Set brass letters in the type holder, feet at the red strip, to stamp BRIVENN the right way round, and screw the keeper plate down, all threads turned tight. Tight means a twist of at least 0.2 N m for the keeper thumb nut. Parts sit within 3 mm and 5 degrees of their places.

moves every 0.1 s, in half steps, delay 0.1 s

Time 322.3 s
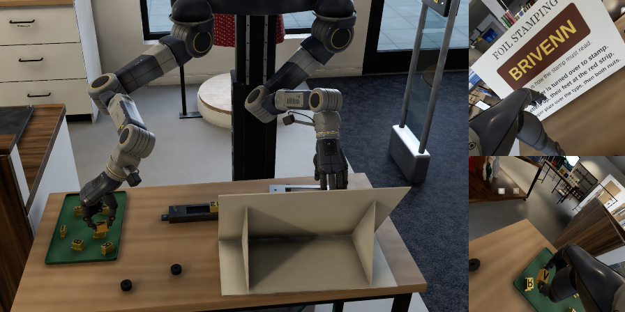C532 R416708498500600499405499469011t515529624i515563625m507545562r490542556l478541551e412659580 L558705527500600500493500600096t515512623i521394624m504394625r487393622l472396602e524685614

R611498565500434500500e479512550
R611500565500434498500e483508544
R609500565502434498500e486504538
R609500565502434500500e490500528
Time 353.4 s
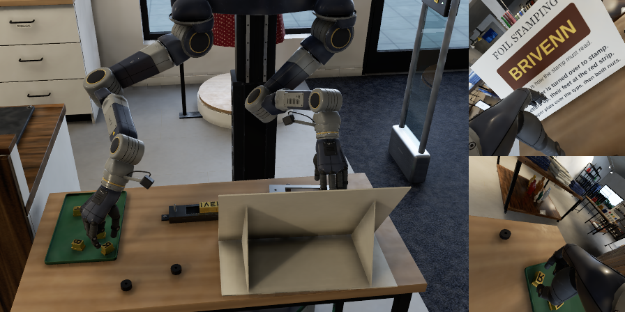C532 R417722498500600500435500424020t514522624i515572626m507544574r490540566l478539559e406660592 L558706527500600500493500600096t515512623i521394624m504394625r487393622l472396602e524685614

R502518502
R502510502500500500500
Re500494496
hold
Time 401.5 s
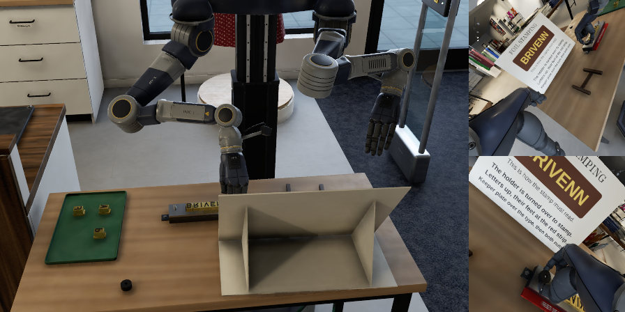C532 R503721537500600501504501400012t514527624i515562625m507545563r490543556l478542551e423675581 L601693569500600500544500590096t515512623i521394624m504394625r487393622l472396602e553635554

R498502502500568502500
R498502502500550502500
R500502504500528500500
hold
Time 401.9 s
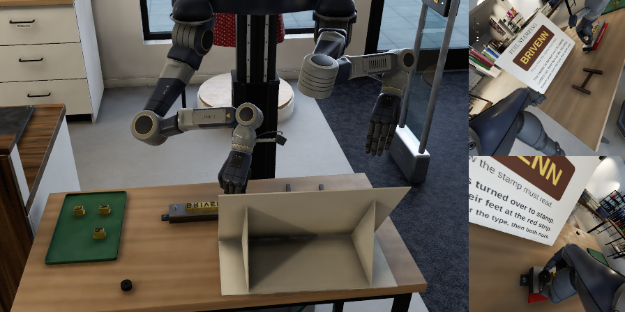C532 R503721537500600500460500408012t514527624i515563625m507545563r490543556l478542551e438686579 L602693569500600500544500590096t515512623i521394624m504394625r487393622l472396602e553635554

hold
R496502520t502511498i501490497
R492502536t501504499i501496499
R495502546t498497500i500499499e492504512
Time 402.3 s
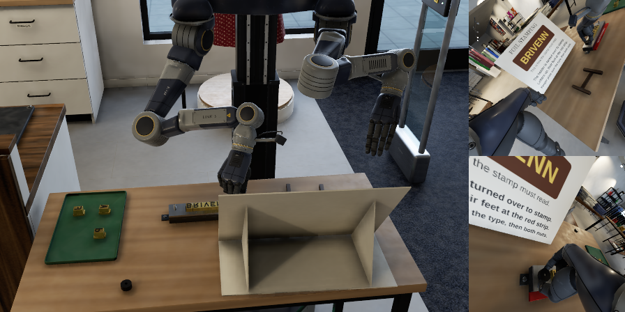C532 R503721538500600500458500409011t516530624i515565626m507545563r490543556l478542551e439687580 L601693568500600500544500590096t515512623i521394624m504394625r487393622l472396602e553635554

R503502546t498493500i501498499
R516502540t499492501i501497499
R526500530t499493500i501498499
R532500516t500492501i501506500m500499505r500498504l501498503
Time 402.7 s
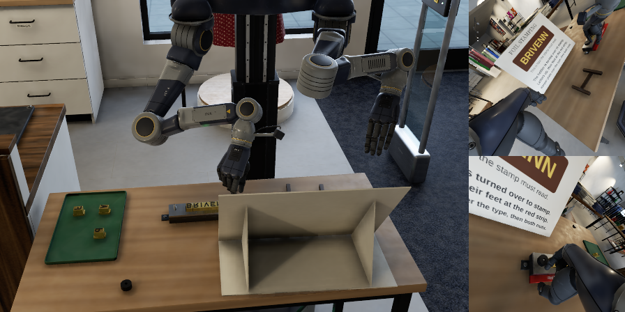C532 R502722546500600500458500409016t514526623i514569626m507545563r490543556l478542551e439688582 L601692569500600500544500590096t515512623i521394624m504394625r487393622l472396602e553635554

R532500502i501508500m500498507r500499503l500499503
R526500490i501510500m500499508r500498507l501498505
R520500482i501511500m500498504r500500504l500499503
R510502474i501511501m499500505r500500504
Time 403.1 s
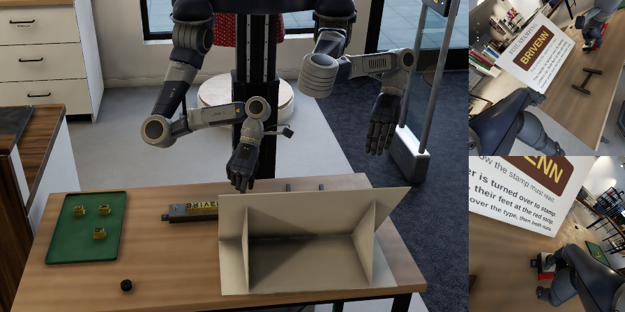C532 R509721547500600500458500409023t514519624i516569624m507543570r490541561l478540555e445690580 L602693569500600500544500590096t515512623i521394624m504394625r487393622l472396602e553635554

R498502472i500512501r500500502l500500502
R486500474r500500502
R476498480r500500502
R472498492t501500500i498505500l501500502
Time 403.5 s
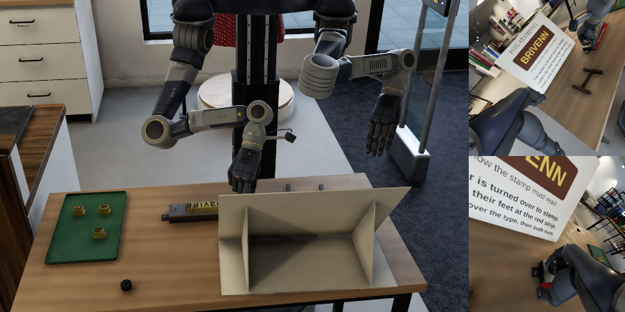C532 R510722542500600501459500409028t514518624i517578625m506543574r490541564l478539557e446689578 L602693568500600500544500590096t515512623i521394624m504394625r487393622l472396602e553635554

R472498502i498502500r500499501e474494508
R476498512i499496500
R482498518i500493500
R490500524
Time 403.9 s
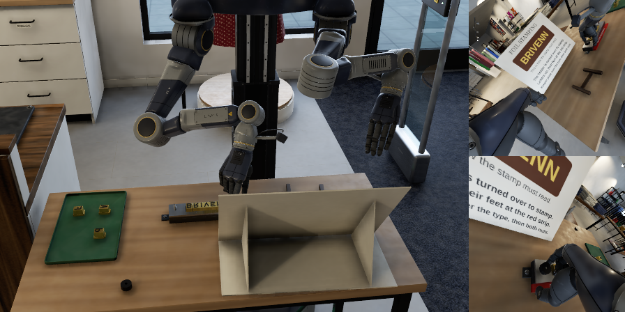C532 R503722542500600500458500409029t515518624i515581625m506543574r490540566l479539559e440688581 L601693569500600500544500590096t515512623i521394624m504394625r487393622l472396602e553635554

R500500528i500494500
R510500528i501492500
R520500524i501492500
R528500514i502491499
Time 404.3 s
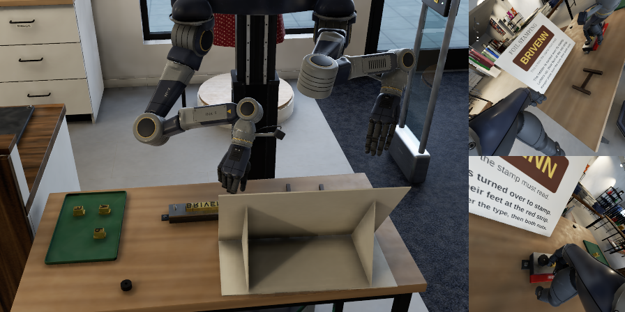C532 R503722546500600500458500409029t515518624i514580626m506543574r490540566l479539559e439689583 L601693569500600500544500590096t515512623i521394624m504394625r487393622l472396602e553635554

R534500504i503490499
R538500492i503491499
R534500480i502496500
R516502472i501501501
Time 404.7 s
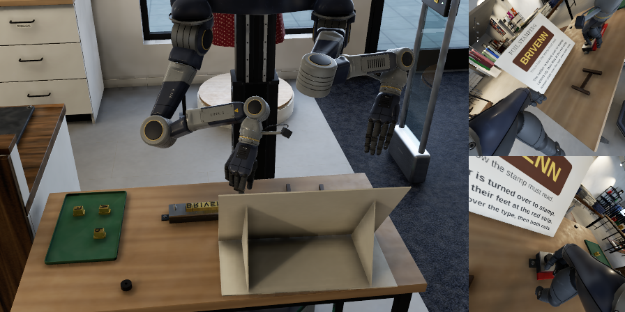C532 R508721547500600500458500409022t515518624i516568624m506543574r490540566l479539559e445691581 L601692569500600500544500590096t515512623i521394624m504394625r487393622l472396602e553635554

R500500472i500504501
R488498478i500505501
R478498484i499507501e482490498
R474500492i498507501e476490504
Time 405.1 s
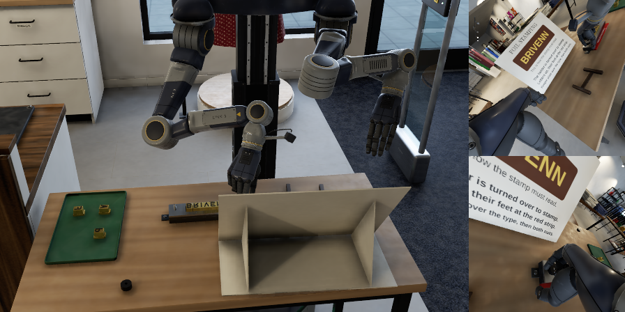C532 R509722541500600501459501409023t515518624i517569625m506543574r490540566l479539559e446690579 L602693569500600500544500590096t515512623i521394624m504394625r487393622l472396602e553635554

R468500500i498509501
R464500510i498510501
R470500524i497505499
R484498530i497500499
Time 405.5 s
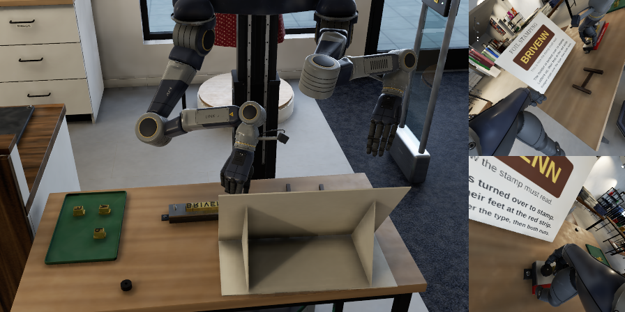C532 R504722540500600500459500409028t515518624i517579626m506543574r490540566l479539559e440689581 L602693568500600501544500590096t515512623i521394624m504394625r487393622l472396602e553635554

R498498530i497497499
R512500526i498496500
R520500520i500495500
R526500510i501494500
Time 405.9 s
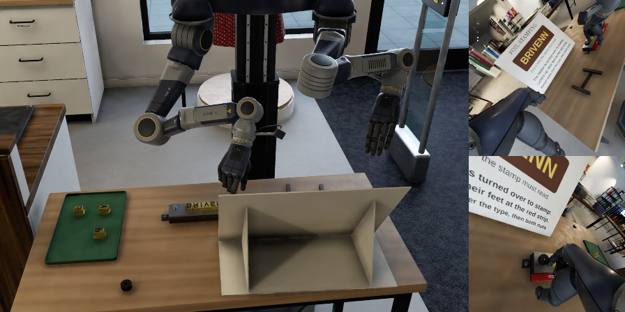C532 R503722546500600500458500409029t515518624i513580625m506543574r490540566l479539559e440690584 L601693569500600500544500590096t515512623i521394624m504394625r487393622l472396602e553635554

R532500504i502491500
R538500494i502490500
R540500484i503488499
R538502472i503489499
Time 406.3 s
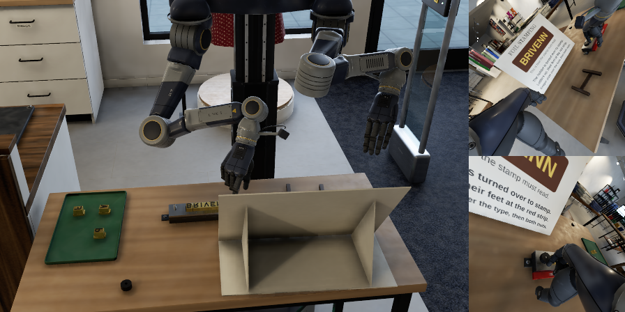C532 R504721548499600501455500411029t515518624i513580625m506543574r490540566l479539559e444691583 L600692569501600500544500590096t515512623i521394624m504394625r487393622l472396602e553635554

R524504462
R496502468i500504501
R478498480i500505501e478490496
R470496496i499505501
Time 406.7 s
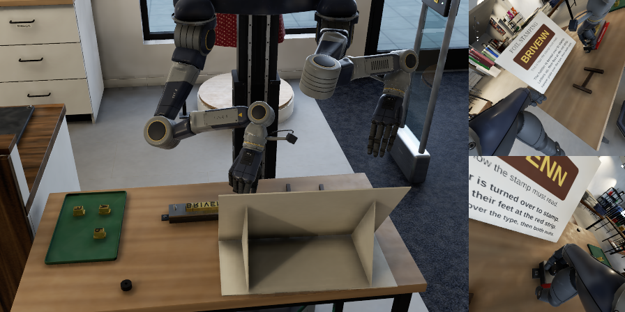C532 R510722541499600501458500409023t515518624i516569624m506543574r490540566l479539559e446691580 L603693568500600501544500590096t515512623i521394624m504394625r487393622l472396602e553635554

R470498504i499506501
R476500506i498506500 L500498504
Ri498500500
Ri498498500
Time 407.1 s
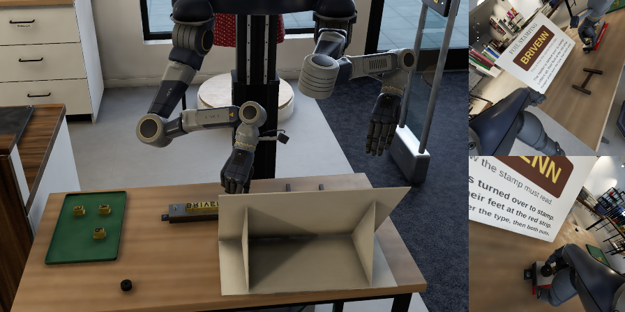C532 R505722540500600500459500409028t515518624i516578626m506543574r490540566l479539559e441690581 L602693569500600500544500590096t515512623i521394624m504394625r487393622l472396602e553635554

R500498502i498496500
R500498504i499495499
R492500512i499495499
R486500520i500494499
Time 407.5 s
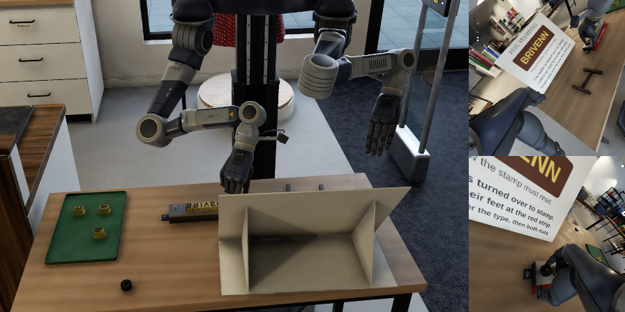C532 R504722540500600500459500409028t515518624i514579626m506543574r490540566l479539559e441690582 L602693569500600500544500590096t515512623i521394624m504394625r487393622l472396602e553635554

R490498528i500493499
R500498530
R512500528i501492500
R520500524
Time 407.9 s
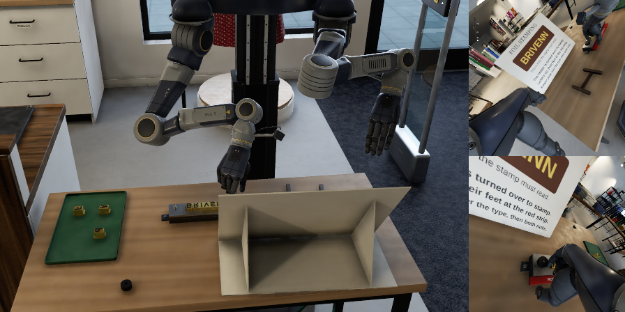C532 R502722545500600500458500409028t515518624i513578625m506543574r490540566l479539559e439690584 L601693569500600500544500590096t515512623i521394624m504394625r487393622l472396602e553635554

R528498514i502492500
R532500504i502492499
R532500492
R524500482i501501500
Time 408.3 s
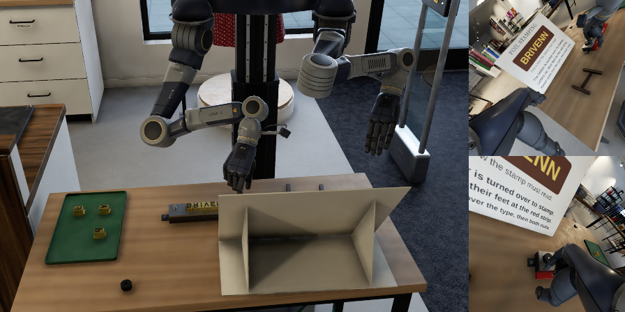C532 R507721548500600500458500409023t515518624i515568624m506543574r490540566l479539559e444692584 L601692569500600500544500590096t515512623i521394624m504394625r487393622l472396602e553635554

R512500476i501504501
R500500476i500505501e498490486
R488500478i499507501
R480500482i499508501
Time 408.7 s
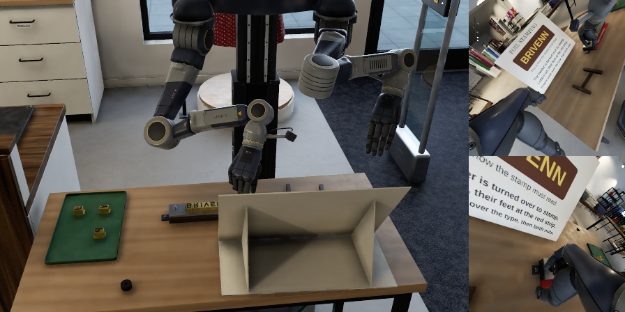C532 R510722543500600501459500409022t515518624i517568625m506543574r490540566l479539559e447691580 L602693569500600500544500590096t515512623i521394624m504394625r487393622l472396602e553635554

R472500490i498509501
R466500498i497511501
R464500510i497511501
R470500524i497505500
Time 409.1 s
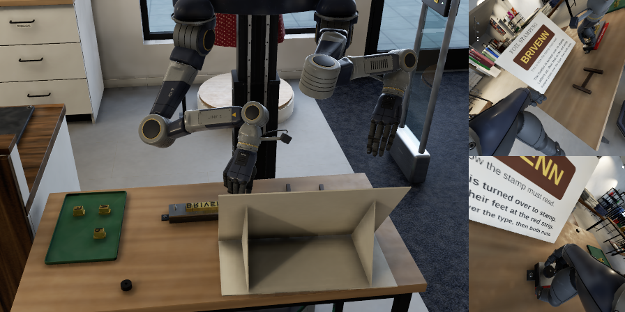C532 R505722540500600500459500409028t515518624i516579626m506543574r490540566l479539559e443690582 L602693568500600501544500590096t515512623i521394624m504394625r487393622l472396602e553635554

R486498530i498499500
R500498528i499498500
R512498524i500496499
R518500520i500495499
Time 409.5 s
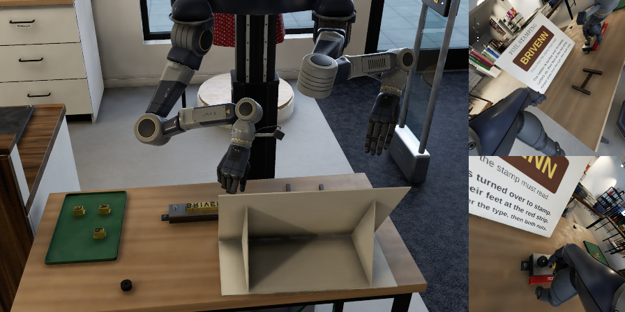C532 R502721546500600500458500409029t515518624i513581626m506543574r490540566l479539559e440691585 L601693569500600500544500590096t515512623i521394624m504394625r487393622l472396602e553635554

R526500512i501493499
R532500504i502491500
R536500494i502489500
R540500482i503488500
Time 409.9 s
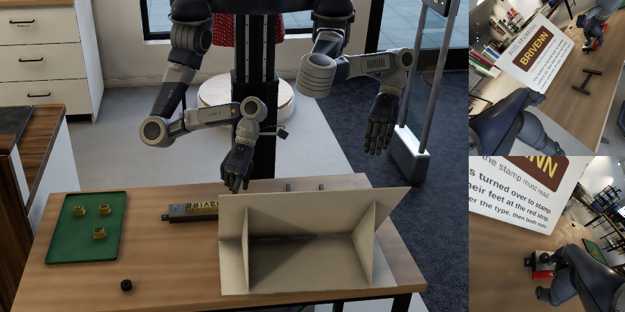C532 R504722548499600501456500410030t515518624i513582625m506543574r490540566l479539559e444693585 L600692569500600500544500590096t515512623i521394624m504394625r487393622l472396602e553635554

R538500472i503491500
R516502464e500488482
R492502470i500504501e484488490
R476500482i499505500
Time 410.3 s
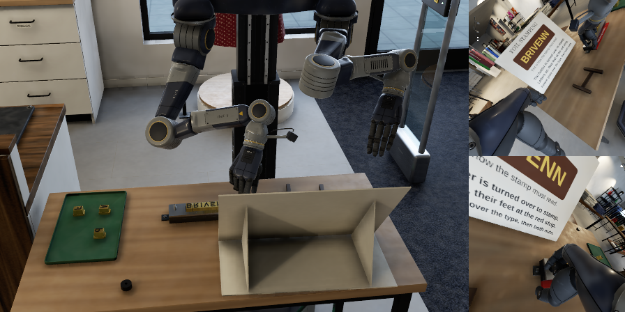C532 R510722542499600501458500409024t515518624i516570625m506543574r490540566l479539559e448692581 L603693568500600501544500590096t515512623i521394624m504394625r487393622l472396602e553635554

R472496496i499505500
R470496504i498507500
R468498514i498505500
R476500522i498500500
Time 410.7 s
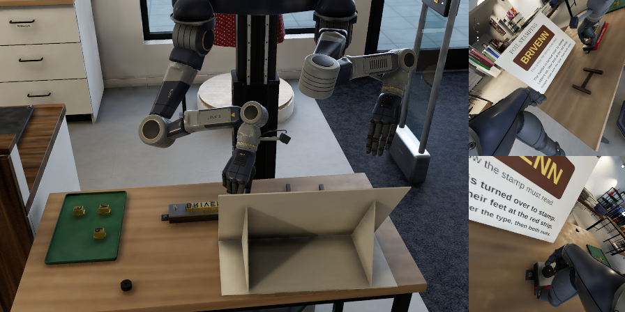C532 R505722540500600500459500409028t515518624i516579625m506543574r490540566l479539559e443691582 L602693569500600500544500590096t515512623i521394624m504394625r487393622l472396602e553635554

R488500528i498496500
R500498530
R512498526i500494500
R520500522i501493500
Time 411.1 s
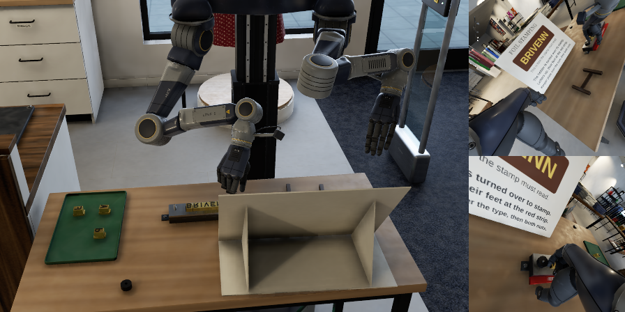C532 R502721546500600500458500409029t515518624i513580626m506543574r490540566l479539559e440692586 L601693569500600500544500590096t515512623i521394624m504394625r487393622l472396602e553635554

R526500512i502492500
R532500502i502492499
R532500490i502495499
R524500480i501500500
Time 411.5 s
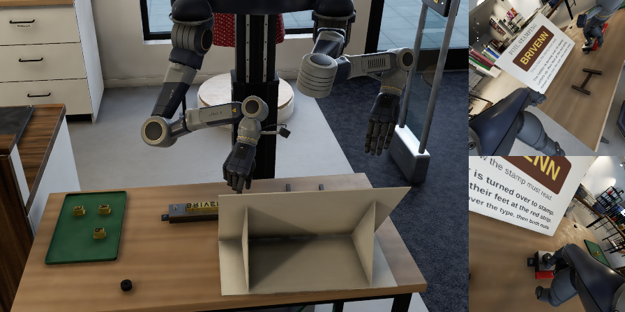C532 R507721548500600500458500409024t515518624i515570625m506543574r490540566l479539559e444693585 L601692569500600500544500590096t515512623i521394624m504394625r487393622l472396602e553635554

R512500474i501503501
R500500474i500505501
R488500478i500506501
R480500482i499507501
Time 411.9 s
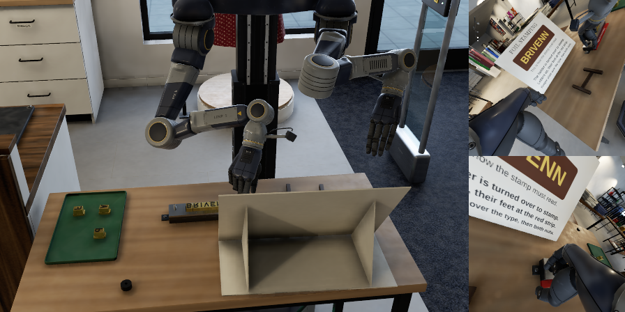C532 R510722543500600501459501409023t515518624i516569625m506543574r490540566l479539559e448693583 L602693568500600500544500590096t515512623i521394624m504394625r487393622l472396602e553635554

R472500488i498508501e476492502
R468498496i497509501
R472498500i497510501
R484500506i497504500
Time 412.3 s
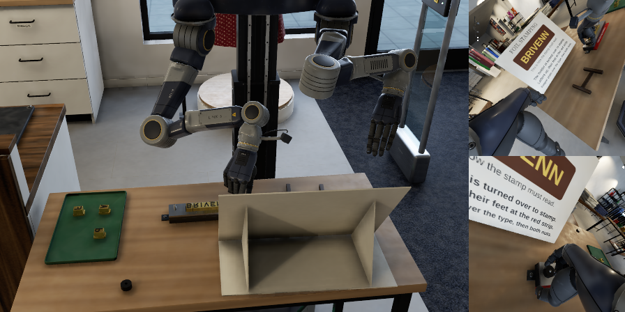C532 R507721540500600500459500409027t515518624i517577626m506543574r490540566l479539559e444692583 L602693569500600500544500590096t515512623i521394624m504394625r487393622l472396602e553635554

Ri498500499
Ri498498499
R502498500t500501500i500496499
R500488500t500503500i501497500
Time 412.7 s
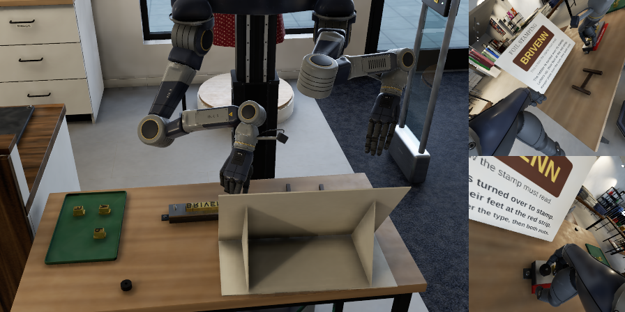C532 R504722541500600500458500409029t515518624i513580625m506543574r490540566l479539559e442692584 L601693569500600500544500590096t515512623i521394624m504394625r487393622l472396602e553635554

R498472498t500508499i502492500m500500498r500500499l500500499
R488454490498498500500t500512498i502487499m501500497r500500497l500500497
R474444476498496500500t501514497i502485497m501500497l501500497
R453452453500494500500t500494501i500502500m500500502r500500502l500500501
